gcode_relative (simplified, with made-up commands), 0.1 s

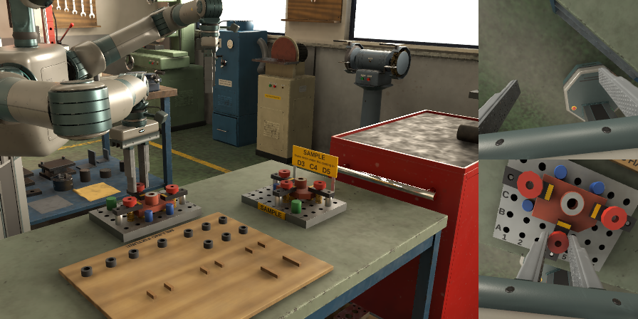R 397 -199 82, 0 0 -100, -56 -83 0, 32. L 556 260 273, 0 0 -100, 0 -100 0, 128. Base. Camera 684 -1390 540, -2 95 -31, 100 2 1

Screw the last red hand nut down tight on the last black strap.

T1 G91 G1 X0.4 Y0.1 Z-0.1 A-0.1 B0.1 C-11.9 S23.0
